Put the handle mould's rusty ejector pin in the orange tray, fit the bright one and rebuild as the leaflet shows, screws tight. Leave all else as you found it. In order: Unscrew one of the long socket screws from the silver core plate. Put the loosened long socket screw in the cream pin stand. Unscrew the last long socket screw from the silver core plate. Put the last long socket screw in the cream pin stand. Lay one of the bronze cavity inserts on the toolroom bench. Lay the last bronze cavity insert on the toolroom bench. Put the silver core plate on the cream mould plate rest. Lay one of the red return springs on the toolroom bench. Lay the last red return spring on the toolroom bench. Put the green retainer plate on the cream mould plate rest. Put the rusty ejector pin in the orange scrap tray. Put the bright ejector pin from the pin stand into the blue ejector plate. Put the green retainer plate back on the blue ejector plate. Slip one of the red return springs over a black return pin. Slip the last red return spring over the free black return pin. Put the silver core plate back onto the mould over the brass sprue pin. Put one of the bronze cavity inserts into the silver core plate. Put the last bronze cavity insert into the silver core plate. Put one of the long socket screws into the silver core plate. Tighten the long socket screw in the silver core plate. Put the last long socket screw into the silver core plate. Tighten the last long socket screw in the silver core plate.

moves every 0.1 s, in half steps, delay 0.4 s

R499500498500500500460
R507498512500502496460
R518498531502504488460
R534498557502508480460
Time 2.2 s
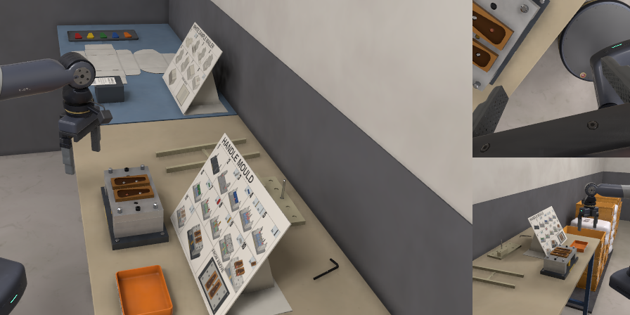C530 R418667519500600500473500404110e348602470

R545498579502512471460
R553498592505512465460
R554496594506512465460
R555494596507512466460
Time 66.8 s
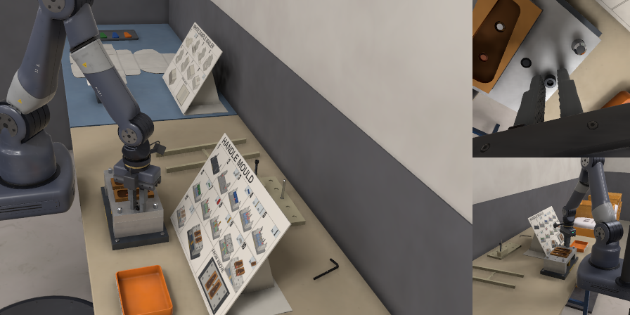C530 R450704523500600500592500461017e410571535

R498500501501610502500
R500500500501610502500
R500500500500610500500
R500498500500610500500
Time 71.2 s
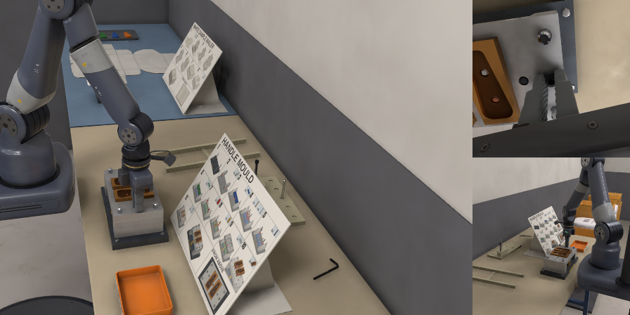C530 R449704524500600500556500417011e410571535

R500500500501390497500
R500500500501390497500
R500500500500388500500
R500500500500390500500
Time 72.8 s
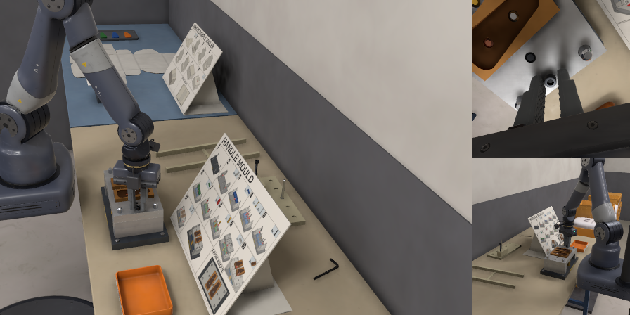C530 R450704523500600500598500480017e410570535

R500498500500610500500
R500500500500610500500
R500500500500610500500
R500500500500612500500
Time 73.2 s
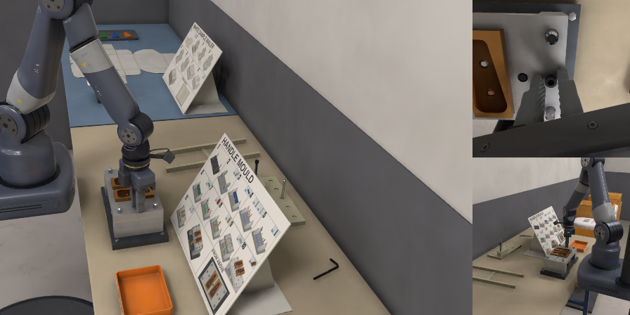C530 R450704523500600500552500414017e410570535

R498500501500610500500
R498500501500608500500
R500500500500608500500
R500498500502610499500
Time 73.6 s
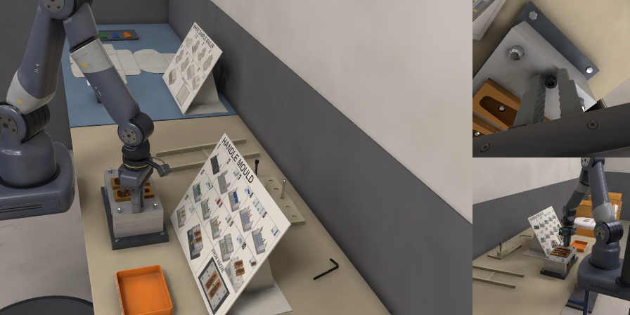C530 R450704523500600500470500405017e410570535

R499498498502610499500
R499500498500610500500
R500500500500610500500
R500500500500610500500
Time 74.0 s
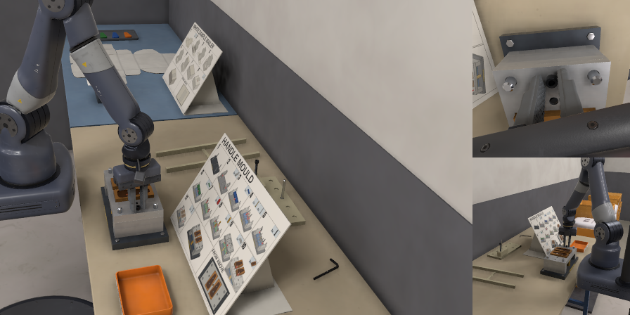C530 R450704524500600500410500457017e410570535

R498500501500610500500
R498500501500610500500
R500498500500610500500
R500498500500610500500
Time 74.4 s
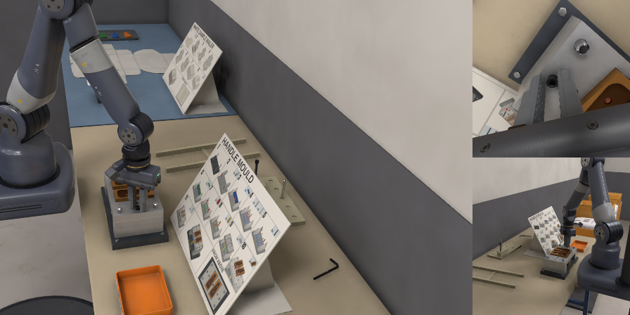C530 R450704523500600500408500539017e410570535

R500500500500602500500
R498500501500564500500
R499500498500522500500
hold
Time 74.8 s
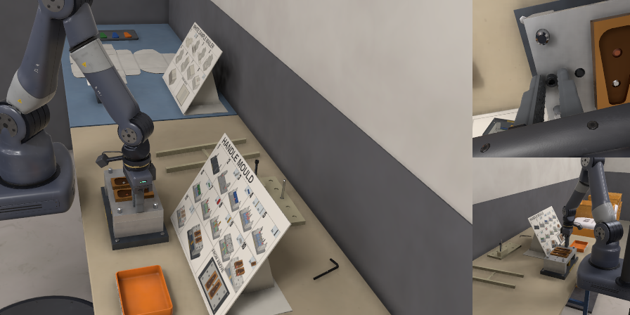C530 R450704523500600500477500597017e410570535

hold
R498498501500452500483
R498498501500406500500
R500500500500392500500
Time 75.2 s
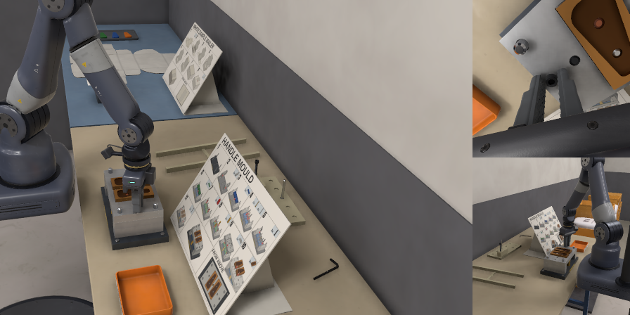C530 R450704523500600500506500600017e410570535

R499500498500390500500
R499500498500390500500
R499500498500390500500
R499500498500390500500
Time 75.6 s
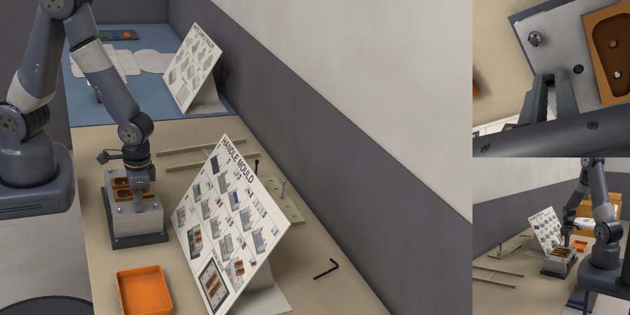C530 R450704524500600500452500588012e410570535

R499500498500390500500
R499500498500388500500
R501500497500392500500
R501500497500392500500
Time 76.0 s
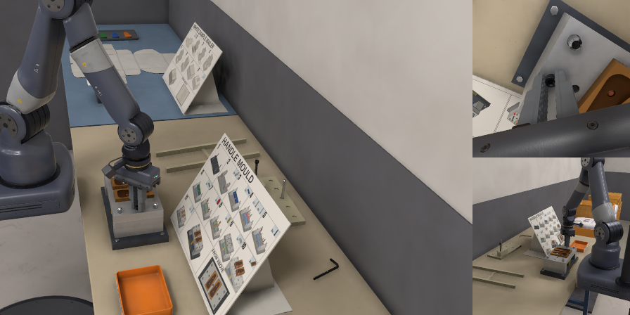C530 R450704524500600500406500534011e410570535

R501500497500390500500
R501500497500390500500
R501500497499390498500
R501500497499390498500
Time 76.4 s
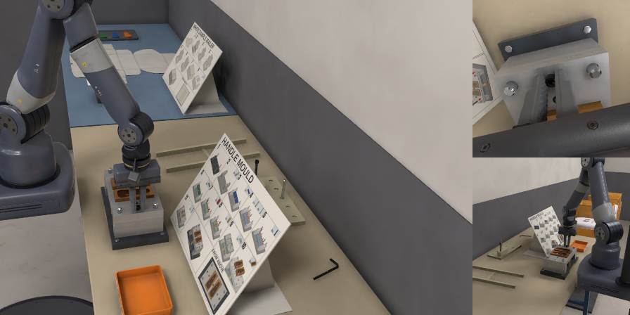C530 R450704524500600500412500453011e410570535

R501500497500390500500
R502500499500388500500
R502500499500388500500
R502500499500392500500
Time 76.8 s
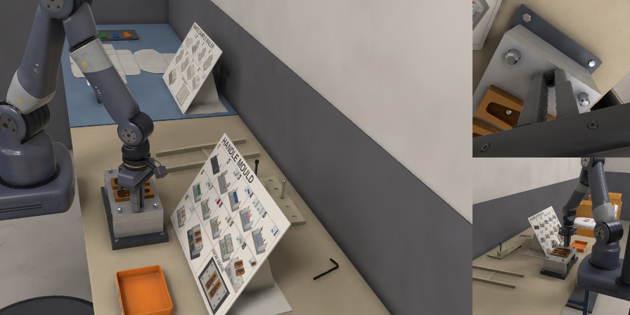C530 R449704524500600500476500403011e410570535

R502500499501390497500
R502500499501390497500
R502500499500392500500
R500500500500390500500
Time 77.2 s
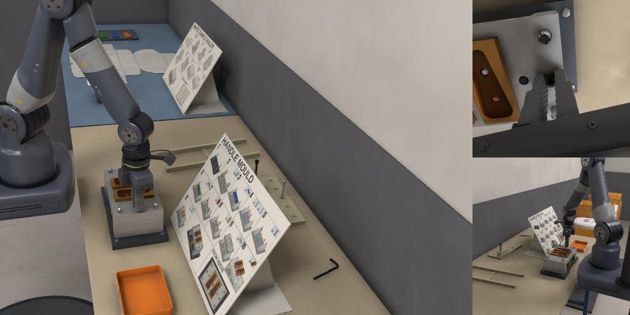C530 R449704524500600500557500418011e410570535

R500500500499388498500
R500500500499390498500
R500500500500392500500
R500500500500390500500
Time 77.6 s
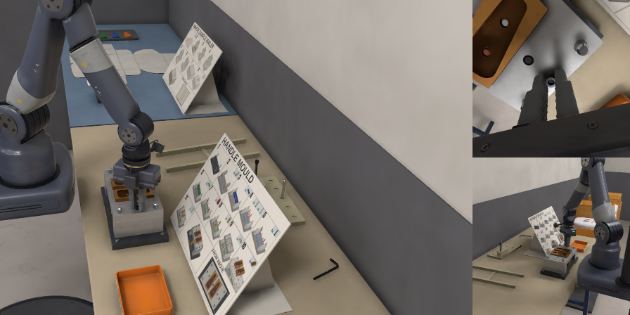C530 R450704523500600500599500486011e410570535

R500500500501404497514
R500500500502484499505
R499500498500566500500
R499500498500604500500
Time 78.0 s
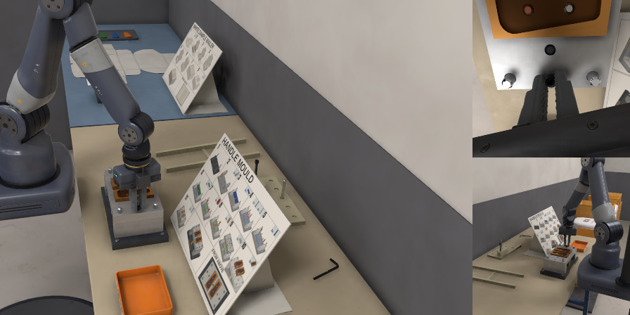C530 R450703524500600500576500565011e410570535

R498498501500610500500
R498498501500610500500
R500500500501610502500
R500500500501610502500
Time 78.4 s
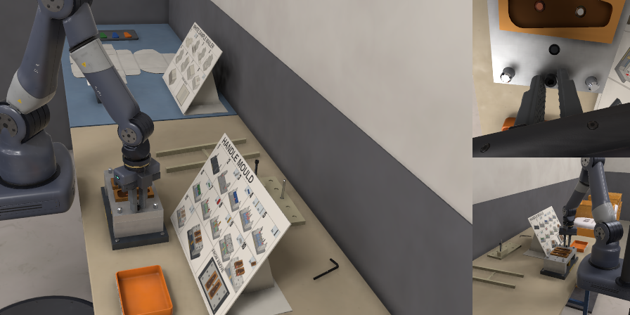C530 R450704523500600500580499560016e410570535

R499500498500608500500
R499500498500610500500
R500500500500610500500
R498498501500610500500
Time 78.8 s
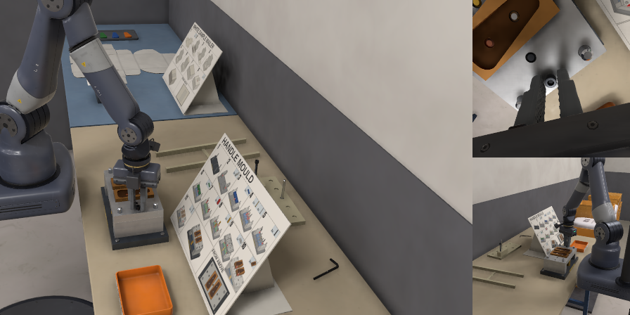C530 R450704523500600501598500481016e410570535

R498498501501610502500
R500500500501610502500
R500500500500610500500
R500500500500610500500
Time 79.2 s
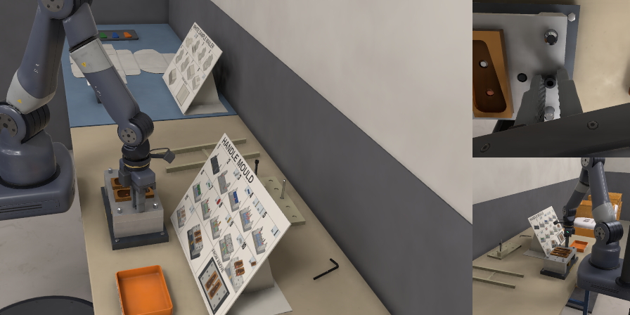C530 R450703523501600500542500409016e410570535

R500500500500610500500
R500500500500610500500
R498498501500610500500
R497498499500610500500
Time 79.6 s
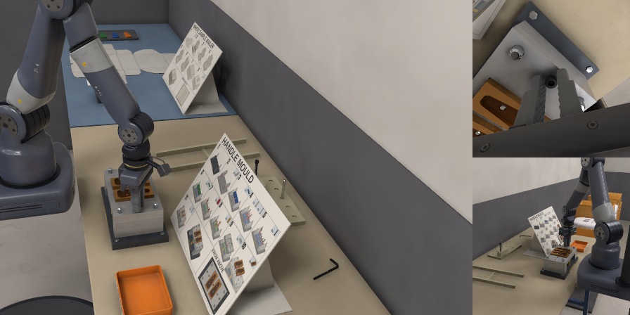C530 R450703523500600500471500404016e410570535

R499500498500610500500
R500500500500610500500
R500500500500610500500
R500500500500610500500
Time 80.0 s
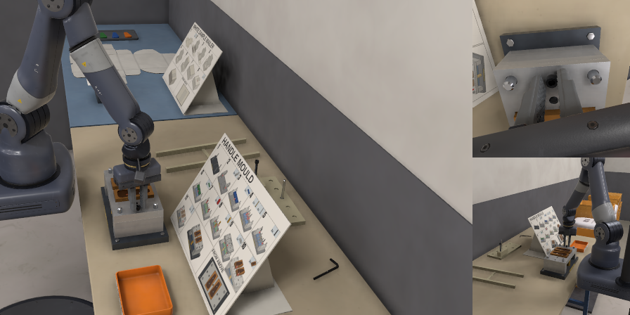C530 R450703524500600500409500458016e410570535

R500500500500610500500
R498498501500610500500
R498498501500612500500
R500500500500610500500
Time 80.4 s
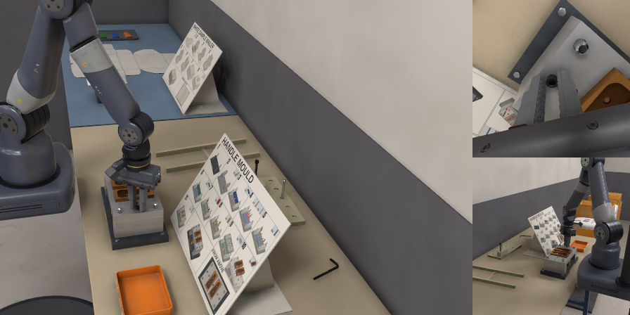C530 R450704523500600500408500539016e410570535

R499500498500602500500
R499500498500564500500
hold
hold
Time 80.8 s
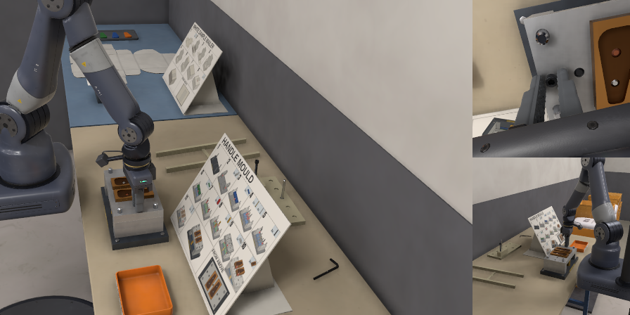C530 R450703524500600500468500595016e410570535

R500498500500500500500
hold
R498500501500492500483
R498500501500452500500
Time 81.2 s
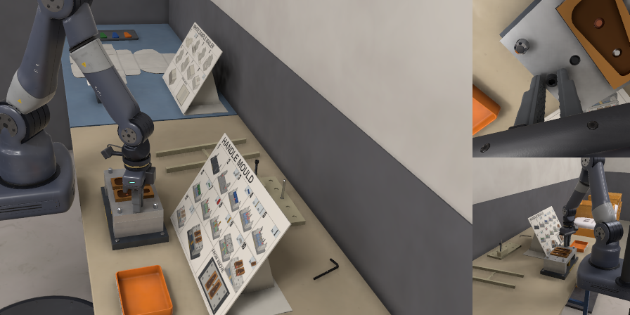C530 R450704523500600500506500600016e410570535

R500500500500412500500
R499500498499394498500
R499500498499392498500
R499500498500390500500
R499500498500388500500
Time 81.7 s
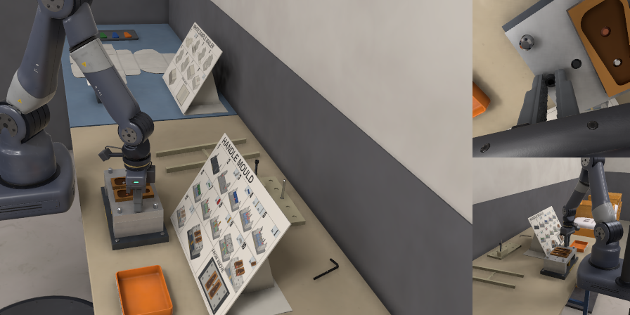C530 R450703524500600500481500598012e410570535

R499500498500390500500
R499500498500392500500
R501500497499390498500
R501500497499388498500
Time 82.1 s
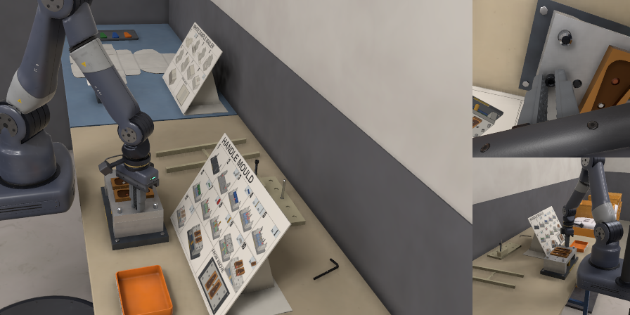C530 R450703524500600500415500552012e410570535

R501500497499390498500
R501500497499390498500
R501500497500390500500
R501500497500390500500
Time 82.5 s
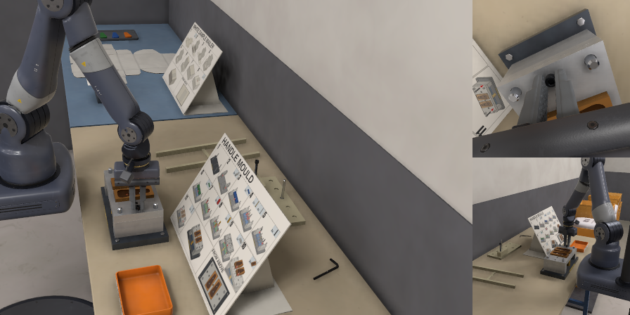C530 R450703524500600500404500472012e410570535

R501500497499390498500
R501500497499390498500
R502500499500390500500
R502500499500390500500
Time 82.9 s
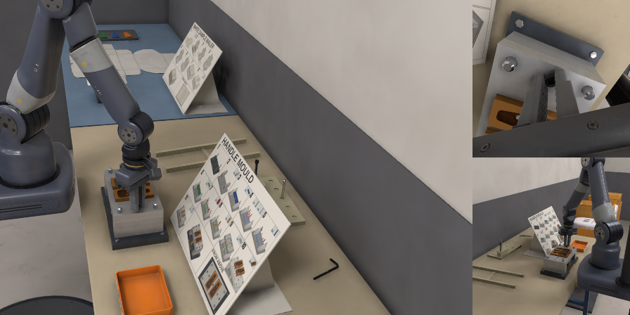C530 R449703524500600500457500410012e410570535

R502500499501390497500
R502500499501392497500
R502500499499392498500
R500500500500388500500
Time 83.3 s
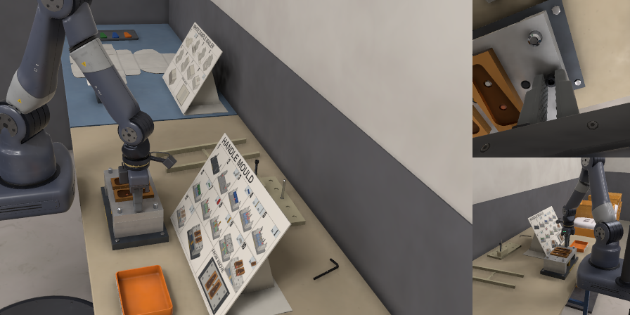C530 R449703524500600500539500408012e410570535

R500500500500388500500
R500500500499390498500
R500500500499390498500
R500500500500390500500
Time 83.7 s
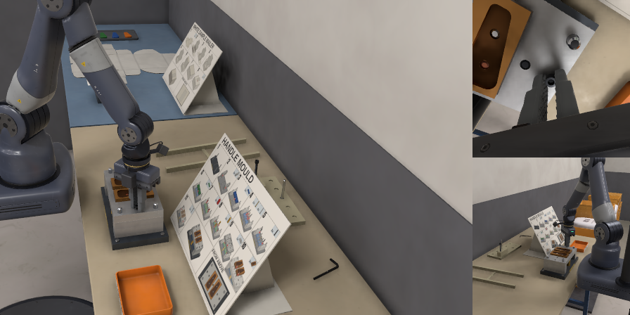C530 R450703523500600500594500466012e410570535

R499500498500390500500
R499498498500398500500
R500494500500436500500
R500492500
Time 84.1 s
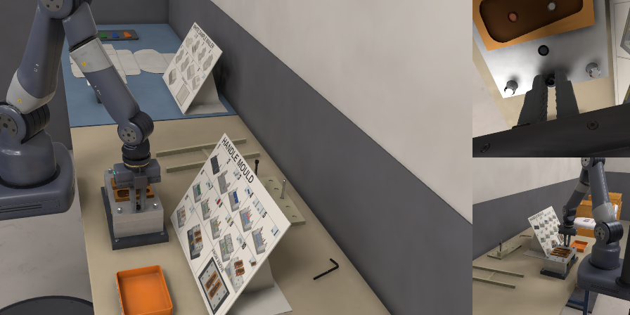C530 R450703524500600500588500547012e410570535

hold
hold
hold
R498476501
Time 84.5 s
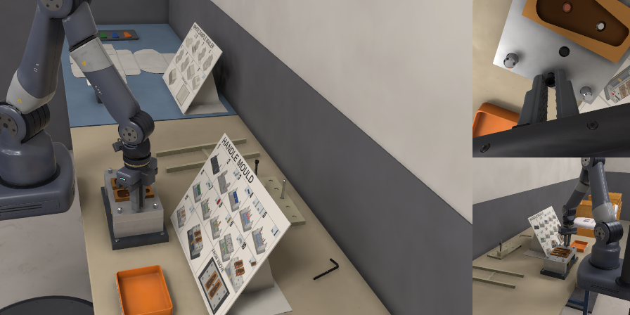C530 R450702523500600500546500589012e409570535

R498450501
R497430499
R499420498
R500418500
R498428505
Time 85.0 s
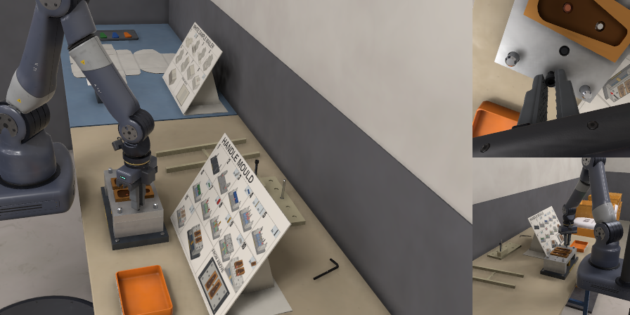C530 R450700523500600500546500589012e407569536

R489448529500502500500
R478468555500504500500
R471484578500506500500
R470496592502510499500
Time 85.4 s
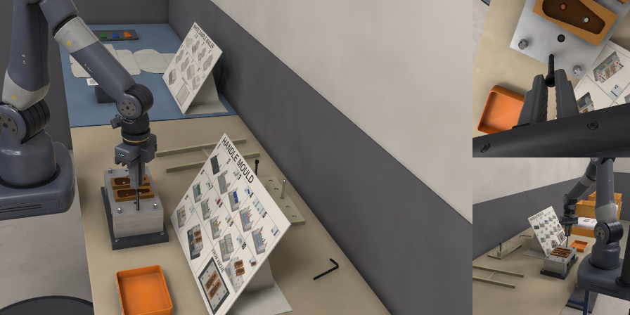C530 R450684523500600500546500589012e393564540

R486500598503516501500
R508500599503522501500
R544502586503528501500
R570502572502532499500
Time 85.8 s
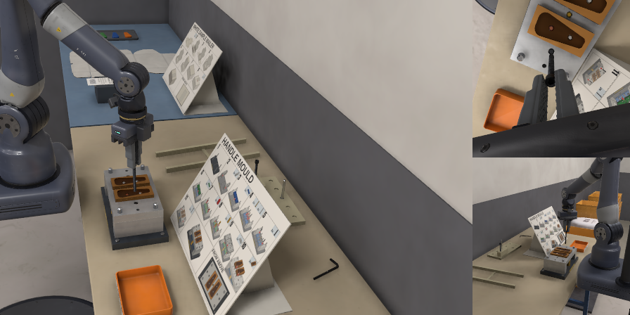C530 R446675534500600499549500587012e381562544

R585502566502536499500
R588502562502536499500
R590502561500536500500
R587502560500534500500
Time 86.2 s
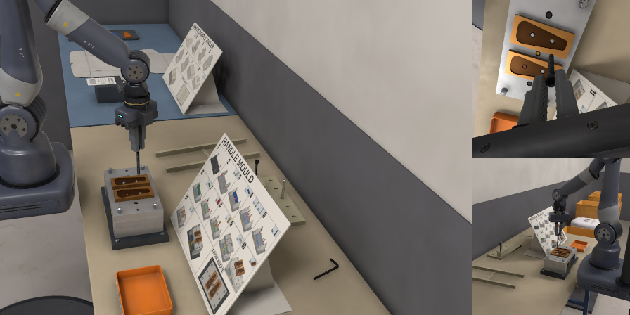C530 R447675555500600500562500578012e383562547

R588502562502534499500
R587500560502536499500
R585500561502536499500
R585500561501534497500
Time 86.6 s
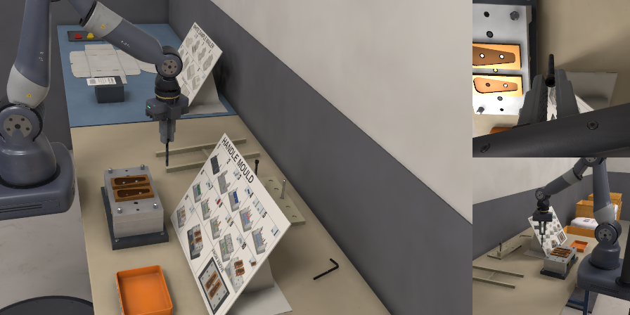C530 R466676569500600500581500559012e400566553

R585500561499534498500
R586500558500534500500
R591500548502534499500
R594500531502532499500
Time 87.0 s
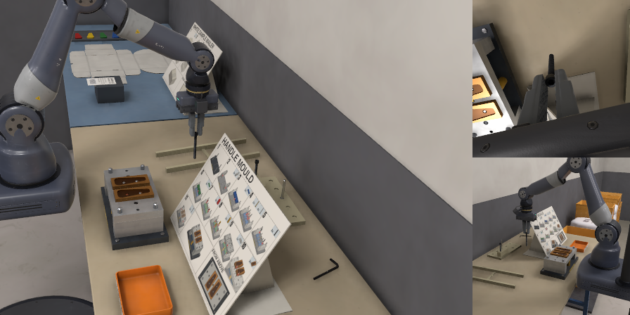C530 R485676583500600500593500536012e416574560

R595500498501526497500
R591502465499518498500
R585510446502514499500
R576526445502510499500
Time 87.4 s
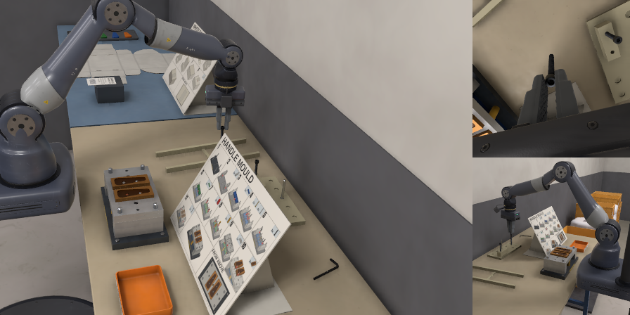C530 R507677597500600500600500507012e434591569

R555552456499506498500
R532572473499504498500
R516566487
R506548493
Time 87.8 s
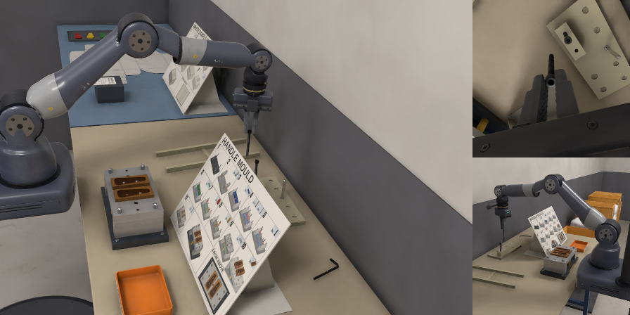C530 R525678591500600500600500494012e445603567

R501522497
R497506499
R497498499
hold
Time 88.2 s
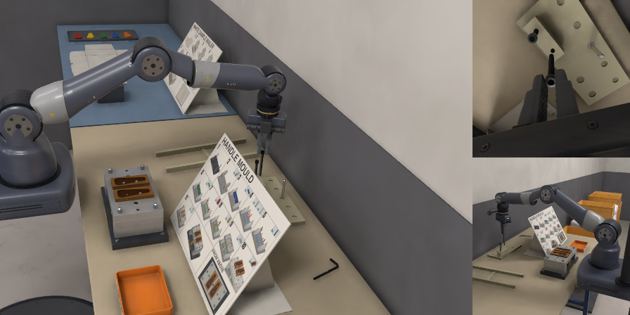C530 R534691584500600500600500491012e453615565

hold
hold
hold
R497496499
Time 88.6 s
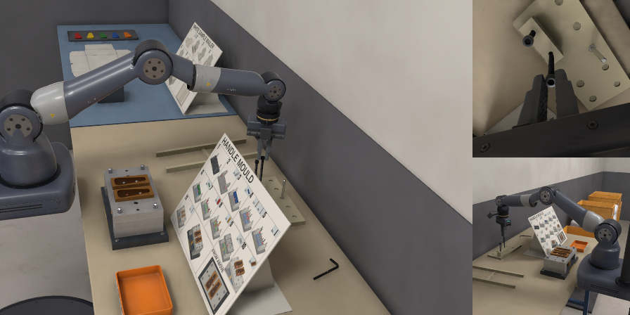C530 R534695584500600500600500491012e453616565

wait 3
R497506499
R497514499500502500500
R497516499
R497512499
hold
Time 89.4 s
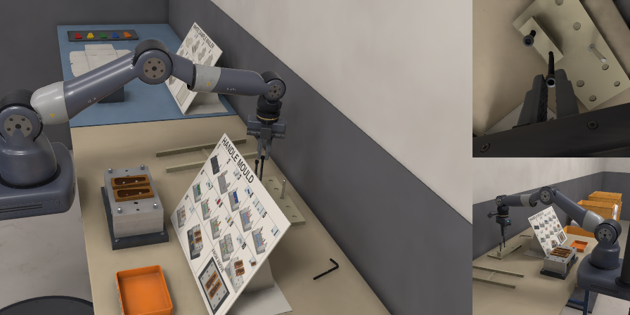C530 R534694584500600500600500491012e453616565

hold
hold
R499516498
R500532500500498500500
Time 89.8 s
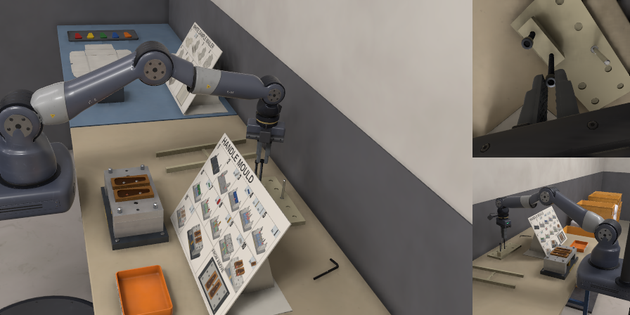C530 R534698584500600500599500490012e453617565

R500532500
R497520499
R497508499
hold
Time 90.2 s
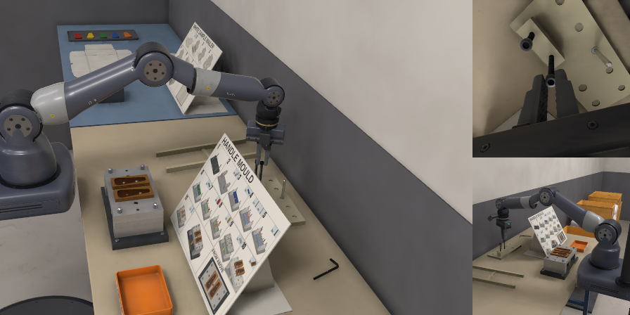C530 R534700584500600500600500490012e454618565

hold
hold
R497498499500500500514
R497498499500500500510
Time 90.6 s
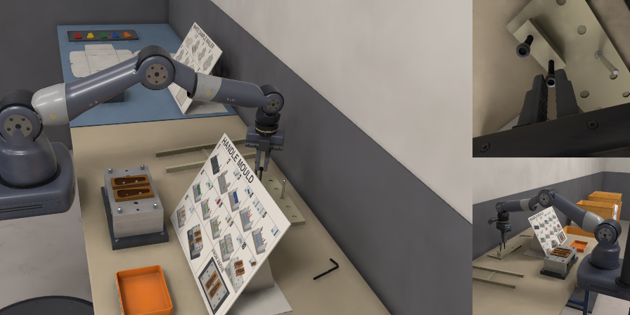C530 R534704584500600500600500491012e455620565

hold
hold
R497488499
R497470499
R484462513500504500530
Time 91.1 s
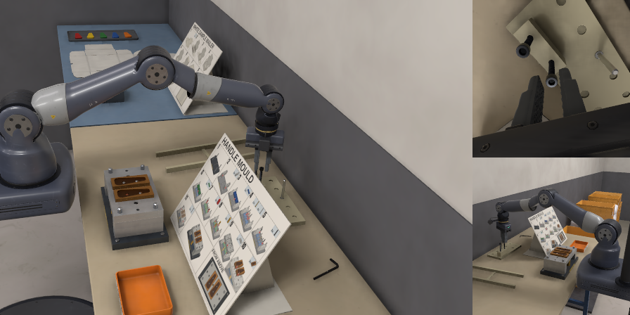C530 R534704584500600500600500491024e455620565

R465468539500508500500
R442480553500512500500
R425490552500518500500
R410494533500524500500
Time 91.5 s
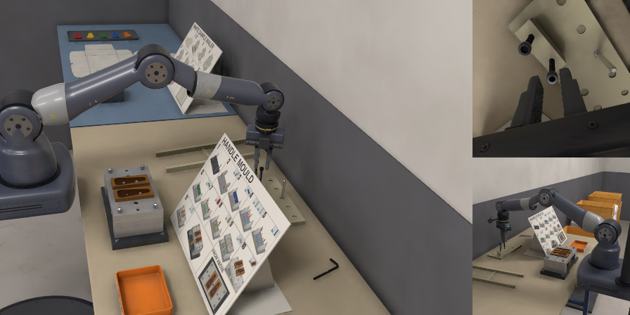C530 R534702584500600500600500491022e454619565

R399496503500530500500
R395496480501534502500
R398496470501534502500
R399498468501536502500
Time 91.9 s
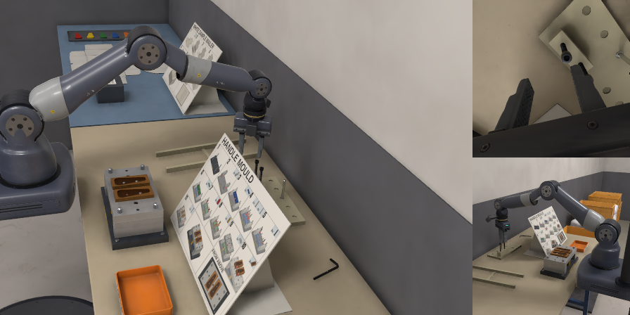C530 R522697594500600500598500481050e447607570

R399498468500536500500
R396498467500534500500
R397496468501534502500
R397496468501534502500
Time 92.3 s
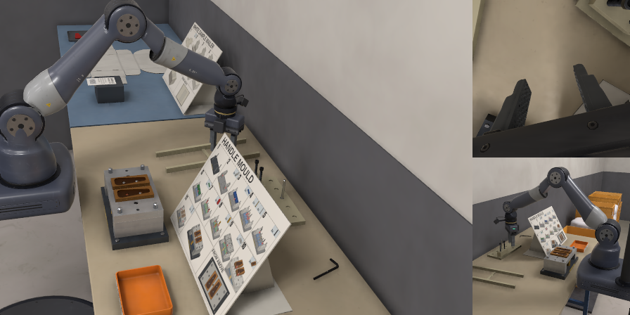C530 R500697592500600500591500458052e434590568

R399496468499534503500
R399498468499534503500
R399498468500534500500
R402498460500534500500
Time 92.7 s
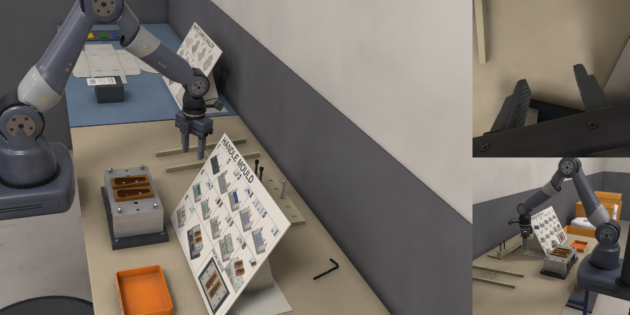C530 R478696586501600501576500435052e421578564

R412498447501532502500
R429498431501528502500
R453498416498522501500
R474498420498516501500
